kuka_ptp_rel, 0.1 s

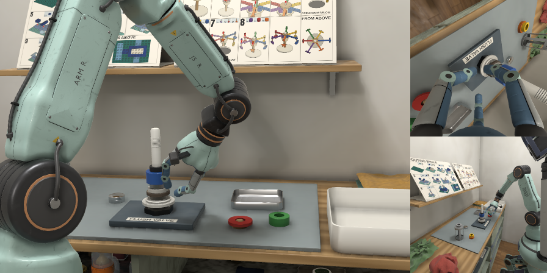R joints 32 11 118 48 61 -104, 377 -70 112, 19 56 -81, 70 50 51, 50, tips 0 -12 147, 17 10 148, -59 34 147. Torso joints 171. Base. Camera -663 -463 450, 94 29 -20, 29 -96 -3

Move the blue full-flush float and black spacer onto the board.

PTP_REL {A1 -0.31, A2 0.09, A3 0.04, A4 0.16, A5 -0.26, A6 0.08}
GRIP(47.5)
SET_index({index_x -2.0, index_y -1.2, index_z -0.5})
